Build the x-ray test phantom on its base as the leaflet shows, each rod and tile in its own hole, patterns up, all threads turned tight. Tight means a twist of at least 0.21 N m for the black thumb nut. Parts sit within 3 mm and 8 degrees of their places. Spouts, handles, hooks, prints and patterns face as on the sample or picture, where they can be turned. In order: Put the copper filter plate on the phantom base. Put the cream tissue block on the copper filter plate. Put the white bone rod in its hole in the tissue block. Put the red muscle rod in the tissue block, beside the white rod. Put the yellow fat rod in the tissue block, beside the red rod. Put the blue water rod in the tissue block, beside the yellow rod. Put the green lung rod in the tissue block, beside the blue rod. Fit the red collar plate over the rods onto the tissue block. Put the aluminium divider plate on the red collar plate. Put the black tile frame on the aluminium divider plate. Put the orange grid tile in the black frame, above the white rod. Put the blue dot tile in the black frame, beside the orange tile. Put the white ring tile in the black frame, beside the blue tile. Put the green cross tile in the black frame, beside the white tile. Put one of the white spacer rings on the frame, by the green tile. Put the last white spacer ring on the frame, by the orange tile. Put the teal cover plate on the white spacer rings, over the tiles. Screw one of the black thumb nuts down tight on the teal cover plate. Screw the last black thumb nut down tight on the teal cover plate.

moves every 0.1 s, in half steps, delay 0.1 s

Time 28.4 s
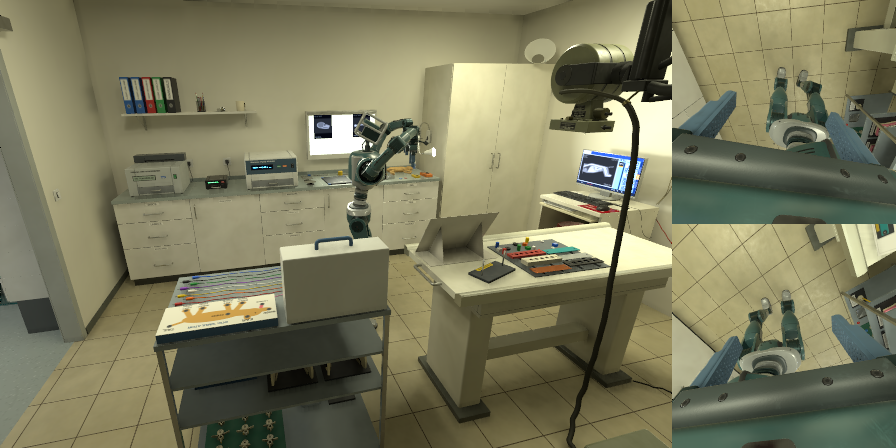C519 R626603821501600500491500400110e590562757 L631595899500600500491500400110e602557967

B520509486
B529513480
B538516474
B545519470
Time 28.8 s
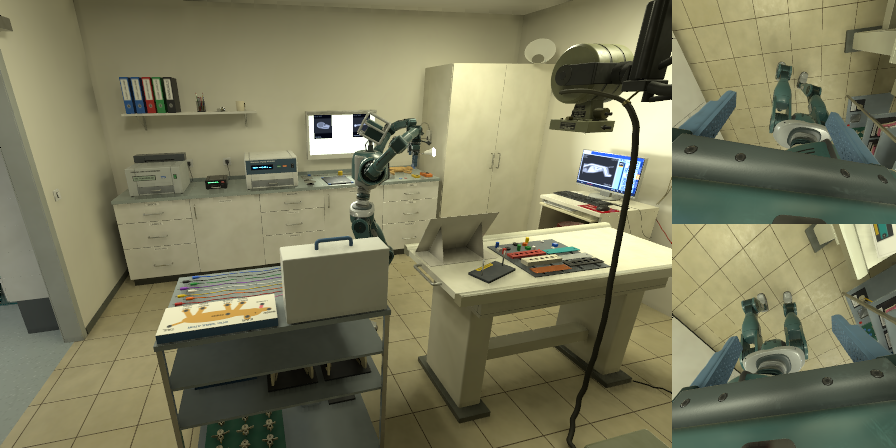C519 R634603821501600500487500401110e596562759 L642595899501600500486500401110e620557968

B551522466
B556523462
B559524460
B561525459
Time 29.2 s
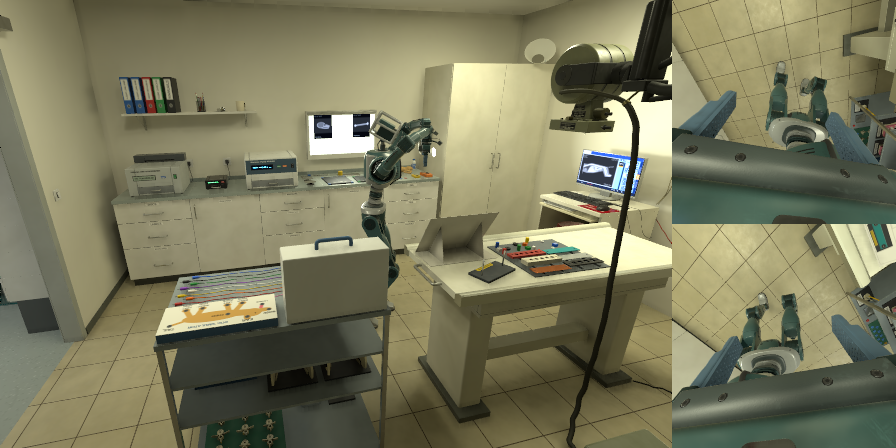C519 R653603819501600499476500403110e609562761 L669595895500600500475500403110e656557966

B562526458
B561525459
B558524461
B555523463
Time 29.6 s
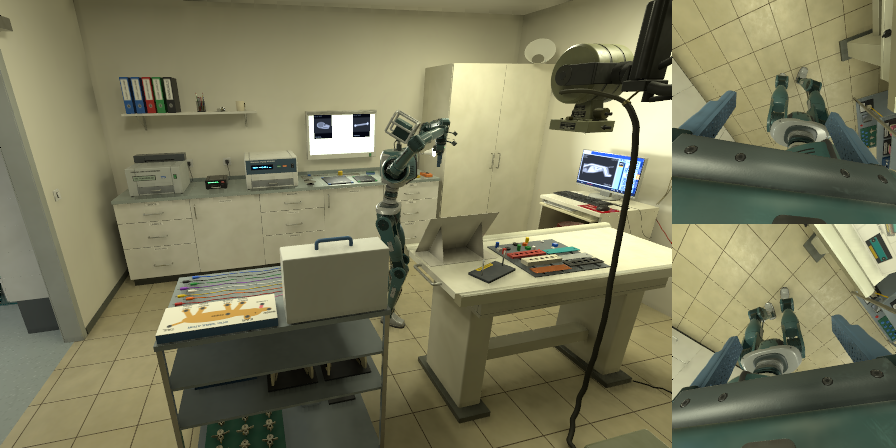C519 R675603814501600499464500407110e623562763 L701596888500600500463500407110e696557960

B550521466
B544519470
B536516475
B528512480
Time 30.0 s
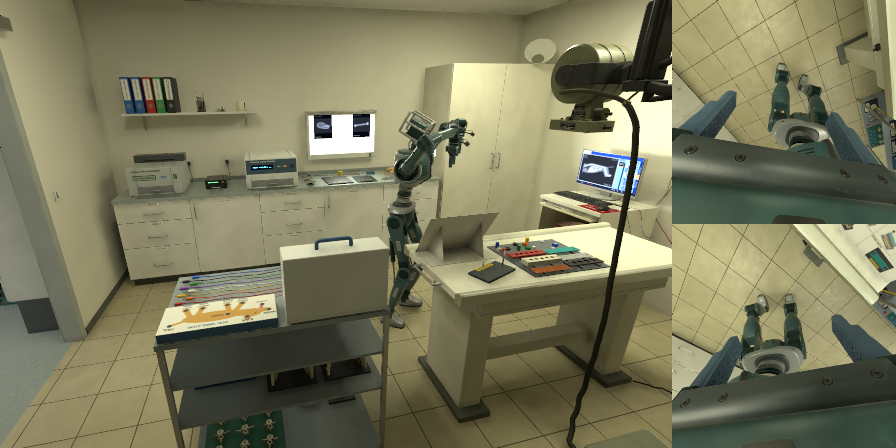C519 R691603808500600499455500411110e634562762 L725596879500600500454500411110e725557952

B520509486
B511505492
hold
hold
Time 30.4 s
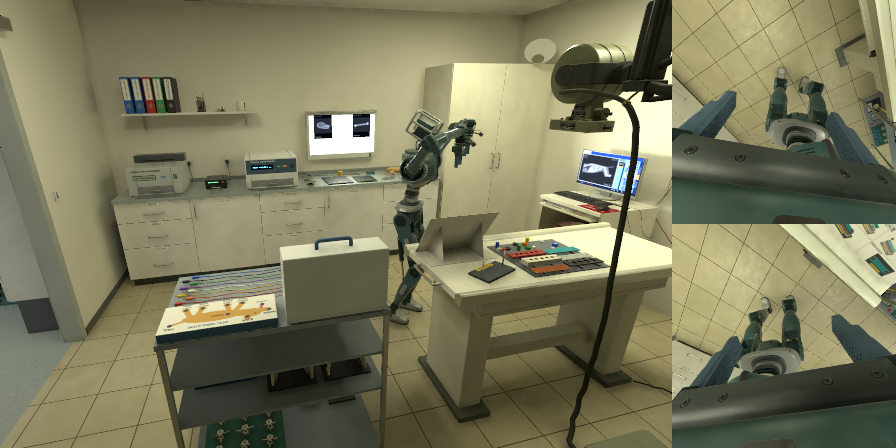C519 R697603806500600499451500413110e637562762 L733596875500600500451500413110e733557949

hold
hold
hold
hold
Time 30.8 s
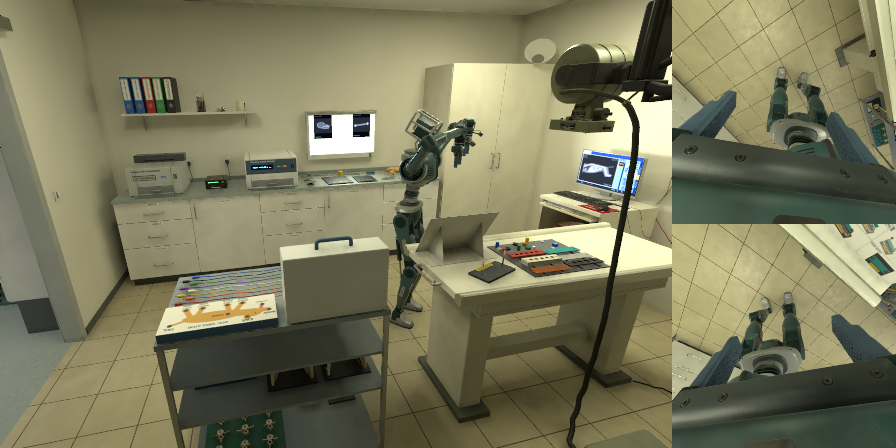C519 R696603806501600499451500413110e637562762 L732595875500600500451500413110e733557949

hold
hold
R500510500e500510500 L500510500e500510500
R500526500e500526500 L500526500e500526500
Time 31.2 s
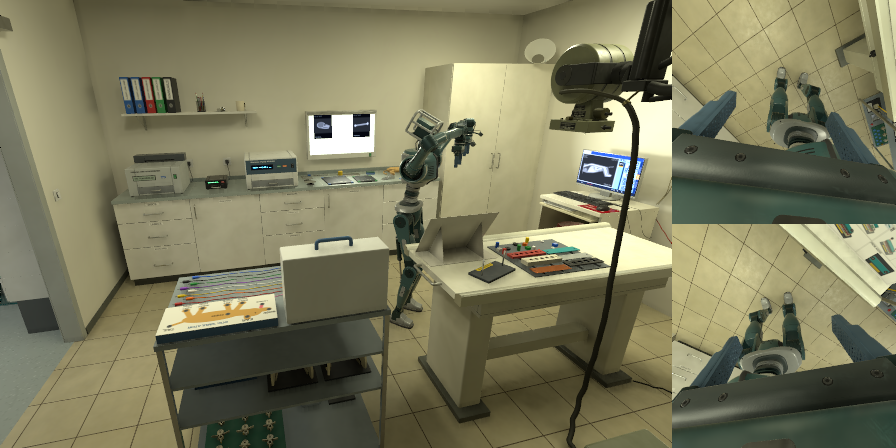C519 R696603806501600499451500413110e637562762 L732596875500600500451500413110e733558949

R500538500e500538500 L500538500e500538500
R500540500e500542500 L500540500e500542500
R500534500e500536500 L500534500e500536500
R500520500e500522500 L500520500e500522500
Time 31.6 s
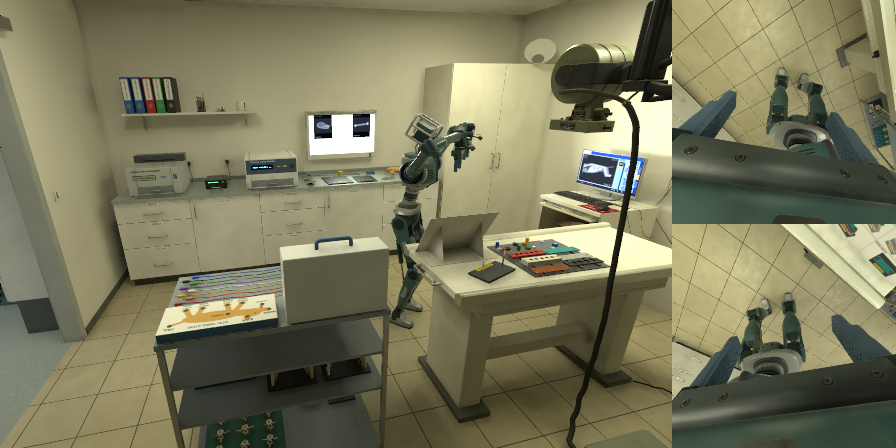C519 R696611806501600499451500413110e637571762 L732604875500600500451500413110e733567949

hold
L500500500
hold
hold
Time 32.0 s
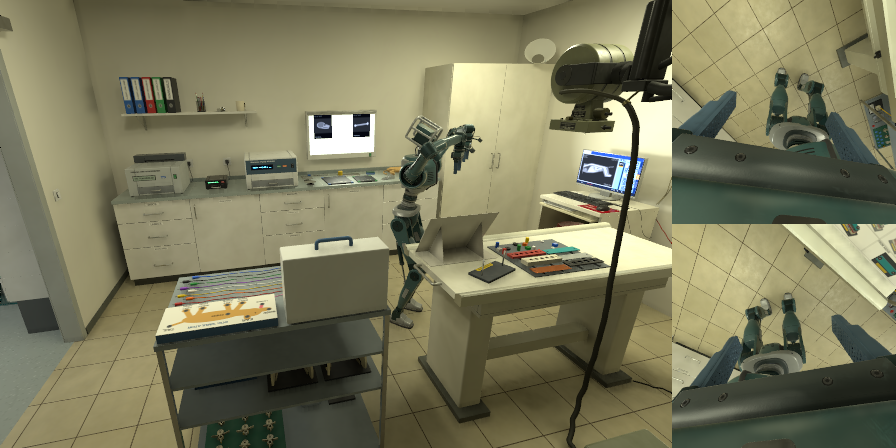C519 R696613806501600499451500413110e637572762 L732605875500600500451500413110e733567949

L511514512500502500460
L523530526500502500460
L538548540500504500460
L550560552500506500465
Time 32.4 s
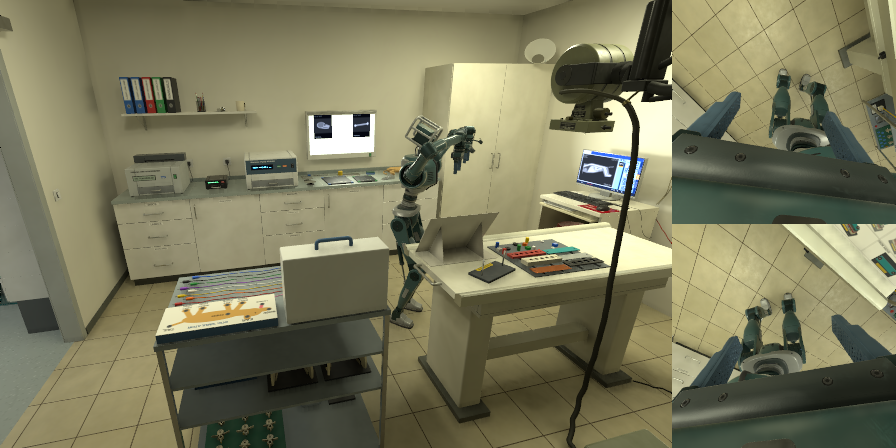C519 R696613806501600499451500413110e637572762 L737611881500600500449500414091e736573955

L556568560500506500500e510562559
L558572564500506500500e504564557
L558572564500506500500e502568554
L559572561500506500500e499568551
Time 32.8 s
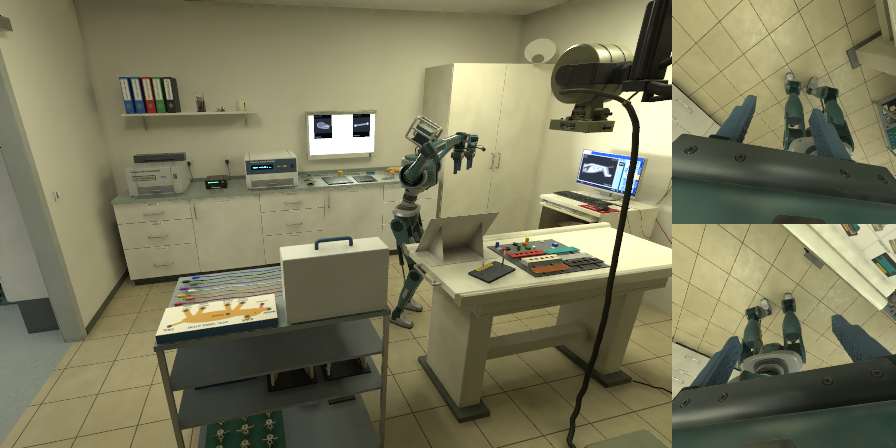C519 R696613806501600499451500413110e637572762 L750627894500600499445499416065e737588967

L558570559502506499500
L552564556502506499500
L539548542
L527532528500502500500
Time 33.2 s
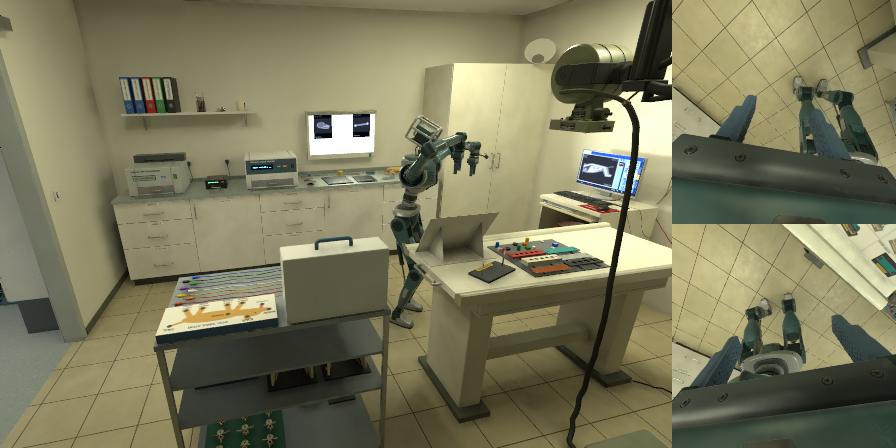C519 R696613806501600499451500413110e637572762 L761641906500600500442500418065e736600976

L512516514
hold
hold
hold
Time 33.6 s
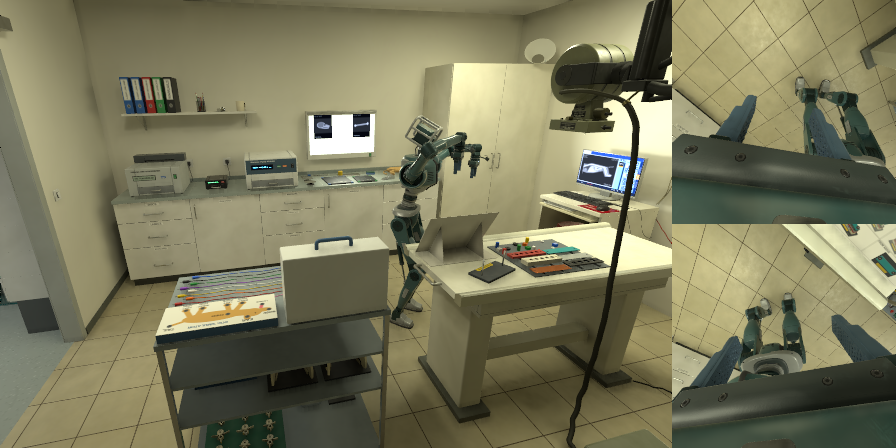C519 R696613806501600499451500413110e637572762 L763643908500600500442500419065e735602977

hold
hold
L499498498
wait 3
B500500499
B500501495
